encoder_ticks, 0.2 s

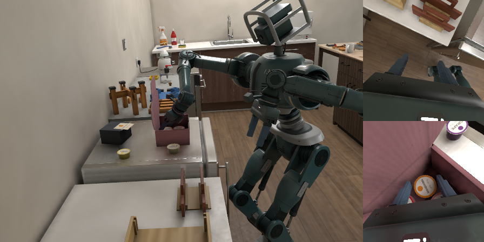R joints 107 34 -123 108 -116 88 132, 502 -253 94, 37 -52 -77, -82 -57 -1, 65. L joints 114 86 -93 130 -86 88 33, 372 328 222, 33 -7 -94, -21 -98 0, 75. Torso joints 346. Base. Camera 947 1156 671, -33 -88 -35, -92 38 -7
3261,2436,645,3280,730,3051,3555,65,3346,3025,989,3528,1071,3052,2420,75,346,0,0,2048

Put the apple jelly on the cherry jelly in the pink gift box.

3306,2448,674,3292,772,3086,3519,65,3345,3025,989,3528,1071,3052,2420,75,346,0,0,2048
